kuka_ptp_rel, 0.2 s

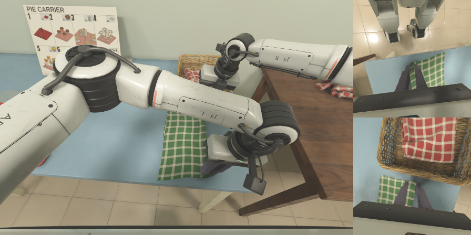R joints 88 29 -99 77 -86 63 48, 582 -109 847, 15 24 -96, 0 -97 -25, 27. L joints 88 -17 -100 86 -89 95 101, 295 -94 845, 2 26 -97, 4 97 26, 17. Torso joints 336. Base. Head 0 52. Camera 145 0 1297, 62 0 -79, 0 -100 0

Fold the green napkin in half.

R: PTP_REL {A1 0.15, A2 0.02, A3 0.08, A4 0.01, A5 0.10, A6 0.19, A7 -0.02}
R: GRIP(37.0)
L: PTP_REL {A1 0.26, A2 0.10, A3 0.29, A4 0.19, A5 0.22, A6 0.22, A7 0.05}
L: GRIP(35.9)
